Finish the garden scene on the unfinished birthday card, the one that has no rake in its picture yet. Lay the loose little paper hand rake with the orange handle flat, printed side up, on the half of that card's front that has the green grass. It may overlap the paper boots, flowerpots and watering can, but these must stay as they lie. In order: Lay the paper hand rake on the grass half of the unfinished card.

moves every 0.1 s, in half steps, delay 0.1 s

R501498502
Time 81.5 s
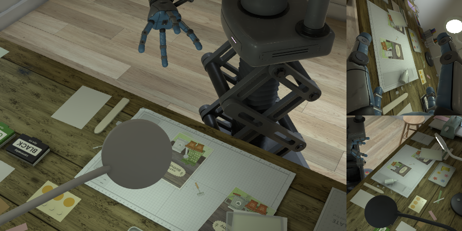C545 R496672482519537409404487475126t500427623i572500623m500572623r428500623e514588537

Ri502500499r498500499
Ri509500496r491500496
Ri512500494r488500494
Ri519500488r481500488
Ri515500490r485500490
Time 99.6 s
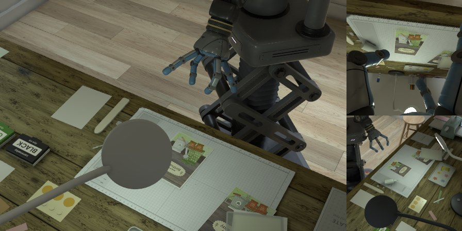C545 R514682459469580448541462417066t500460620i596500609m500539620r404500609e547575515

hold
hold
hold
hold
hold
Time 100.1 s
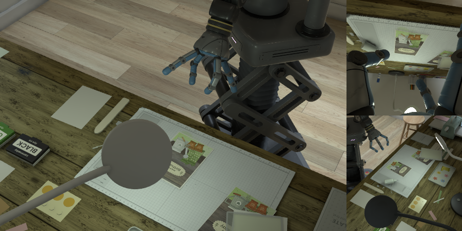C545 R514682459469580448541462417066t500460620i596500609m500539620r404500609e547575515

done
